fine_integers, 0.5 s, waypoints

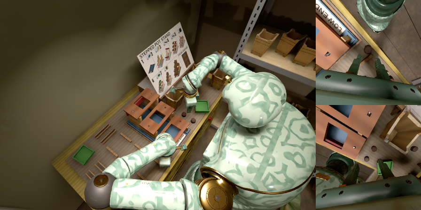R 354 -130 978, 1 -7 -100, 69 -72 5, 55. L 296 161 883, 0 0 -100, -58 82 1, 40. Base. Camera 148 371 1739, 37 -44 -82, -79 -61 -3
35425,-12987,97813,28567,11373,-312,5515,29630,16113,88280,9487,-29928,-74,3978,0,0,0

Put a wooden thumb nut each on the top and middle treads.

31152,-15502,90118,22293,22093,-99,5514,28778,15073,87485,10585,-29584,7,3978,59,80,-10
